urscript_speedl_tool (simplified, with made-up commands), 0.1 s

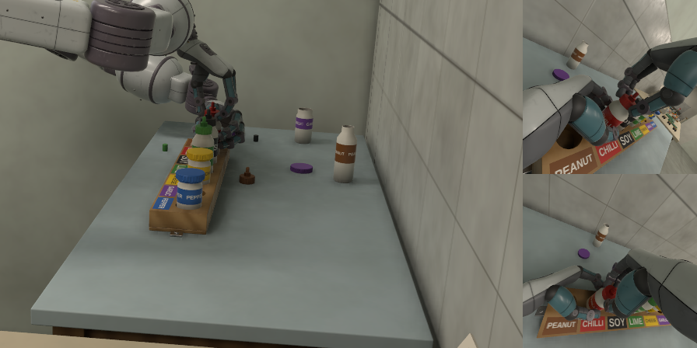R -90 408 1835, -1 100 1, 91 1 -42, 26, tips 17 35 152, 34 79 154, 9 82 155. L -91 475 1839, -30 31 -90, -95 0 31, 41, tips 21 -29 153, 34 -89 155, 9 -90 155. Base. Camera 554, 2 29 96, 100 -7 0

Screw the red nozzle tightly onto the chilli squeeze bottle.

right: speedl(in_tool([0.006, 0.003, -0.003, 0.00, 0.00, 0.00]), a=5)
right: rq_move(229)
right: set_thumb([-0.077, -0.131, 0.030])
right: set_index([0.010, 0.051, 0.010])
right: set_middle([0.009, 0.069, 0.030])
left: speedl(in_tool([0.000, 0.000, 0.000, 0.00, 0.00, 0.00]), a=5)
left: rq_move(197)
left: set_thumb([-0.011, 0.120, 0.020])
left: set_index([0.010, -0.060, 0.010])
left: set_middle([0.010, -0.060, 0.020])
set_base([0.000, 0.000, 0.00])
